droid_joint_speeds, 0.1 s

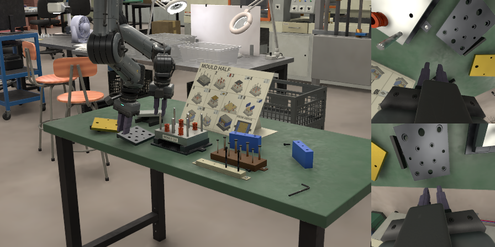R joints -6 19 -71 88 -27 -62 50, 36 11 68, -19 12 -97, 72 -66 -22, 20. L joints -11 23 -41 96 -43 -79 -20, 183 148 94, -9 15 -98, -95 27 13, 20. Torso joints 766. Base. Camera 116 -1790 622, 9 95 -29, 100 -9 -2

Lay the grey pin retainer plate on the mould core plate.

[0.00, 0.00, 0.00, 0.00, 0.00, 0.00, 0.00, 0.79, 0.15, 0.00, -0.29, -0.16, -0.16, 0.01, -0.26, 0.79, 0.000, 0.000, 0.000, 0.00]
